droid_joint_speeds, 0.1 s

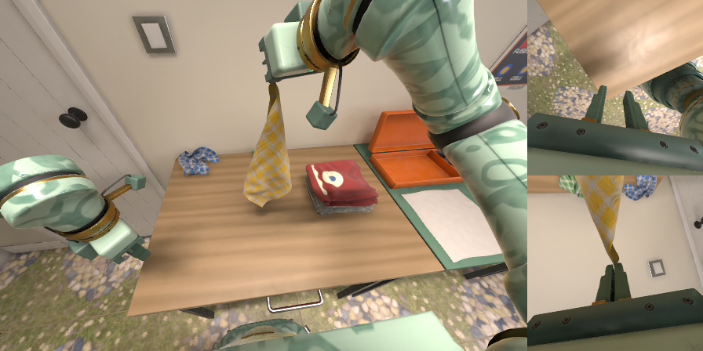R joints 94 29 -51 128 99 -130 -71, 491 -78 1236, 81 25 -53, -29 96 0, 2. L joints 120 62 -120 142 -118 90 9, 323 238 964, 1 -1 -100, -67 -74 0, 28. Torso joints 315. Base. Head -8 48. Camera 153 -9 1349, 66 -9 -74, -14 -99 0

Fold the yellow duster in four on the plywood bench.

[0.03, 0.01, -0.01, 0.03, 0.03, -0.01, 0.04, 1.00, 0.01, 0.01, 0.00, 0.03, -0.01, 0.01, 0.02, 0.75, 0.000, -0.009, 0.029, 0.01, 0.00, 0.00]
